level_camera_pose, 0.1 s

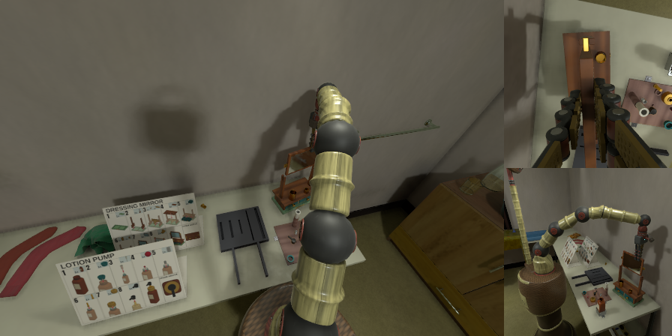R 314 606 803, 1 100 0, 45 -1 -89, 13. Base. Head -33 43. Camera 1016, 0 69 73, 100 0 0
R578652451501600500545499411013 B500500500 E500500

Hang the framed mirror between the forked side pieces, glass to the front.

R578653451500600499545499411000
